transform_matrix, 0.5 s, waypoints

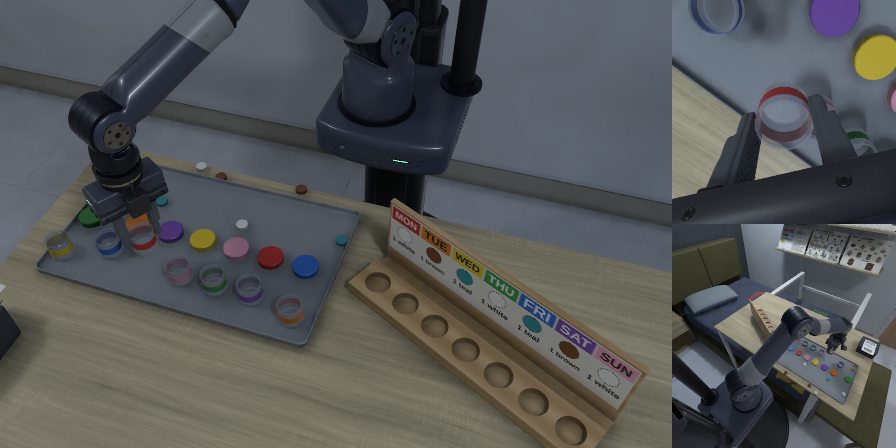R 577 -239 99, 1 0 -100, -87 50 -1, 40. Base. Camera 1118 302 871, -63 -24 -74, -34 94 -1
matrix: -0.500 -0.866 0.007 0.577 -0.866 0.500 0.000 -0.239 -0.003 -0.006 -1.000 0.099; gripper: 0.040
base: 0.000 0.000 0.000

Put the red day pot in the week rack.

matrix: 0.009 -1.000 0.006 0.539 -1.000 -0.009 0.001 -0.070 -0.001 -0.006 -1.000 0.156; gripper: 0.036
